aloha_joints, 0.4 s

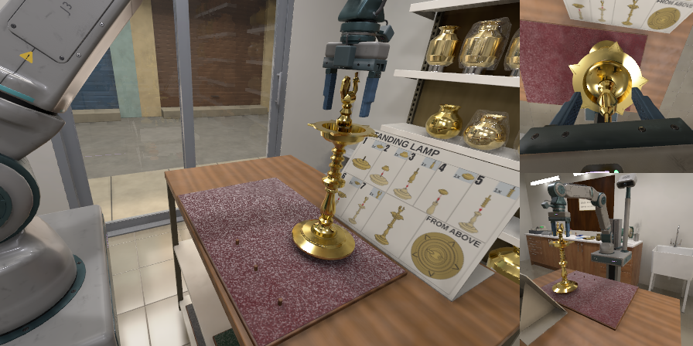R joints -13 33 -23 67 12 82 162, 640 -10 367, 0 0 -100, 15 -99 0, 78. Torso joints 548. Camera 197 -387 447, 49 77 -40, 85 -52 6
[-0.219, 0.568, -0.404, 1.175, 0.214, 1.439, 2.832, 0.71, 0.548]

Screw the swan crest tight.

[-0.113, 0.552, -0.219, 1.162, 0.110, 1.441, 1.944, 0.71, 0.548]
